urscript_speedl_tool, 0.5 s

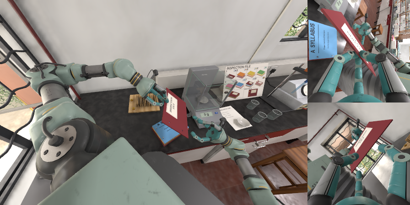R 225 436 287, -83 -47 30, -44 89 15, 69, tips 0 -8 147, 50 31 146, -51 30 147. L 52 344 346, 78 58 -26, 57 -81 -11, 0, tips 0 10 146, 5 -4 146, -6 -4 145. Base. Head 43 45. Camera 1529, 0 71 70, 100 0 0

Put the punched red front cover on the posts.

speedl(in_tool([0.000, 0.000, 0.000, 0.00, 0.00, 0.00]), a=5) # right
rq_move(132) # right
set_thumb([0.000, 0.000, 0.000]) # right
set_index([0.000, 0.000, 0.000]) # right
set_middle([0.000, 0.000, 0.000]) # right
speedl(in_tool([-0.033, 0.001, 0.005, -0.03, -0.12, 0.09]), a=5) # left
rq_move(209) # left
set_thumb([0.000, 0.000, 0.000]) # left
set_index([0.000, 0.000, 0.000]) # left
set_middle([0.000, 0.000, 0.000]) # left
set_base([0.000, 0.000, 0.000])
set_head([0.00, 0.00])
